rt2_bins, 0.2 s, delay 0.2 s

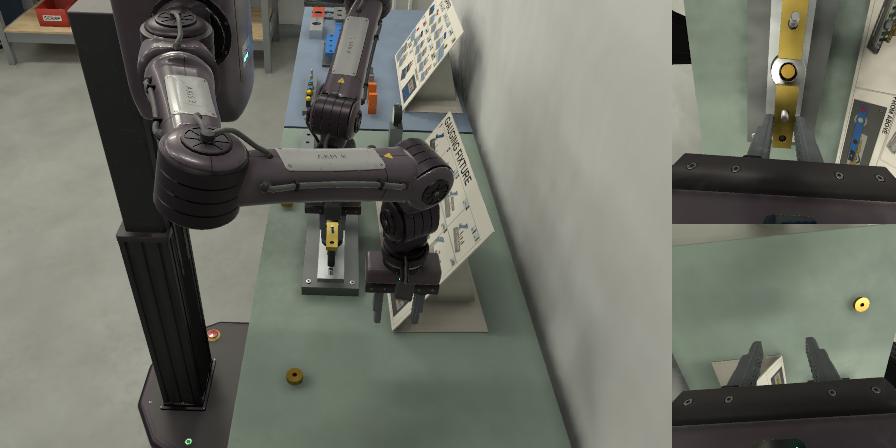R 413 -393 1043, 0 0 -100, -100 0 0, 50. L 304 -107 969, 0 6 -100, 100 0 0, 24. Base. Camera 308 -1025 1754, 0 77 -64, 100 2 3

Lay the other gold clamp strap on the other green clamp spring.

0 128 128 128 128 128 128 140 127 128 127 128 128 128 255 128 128 128
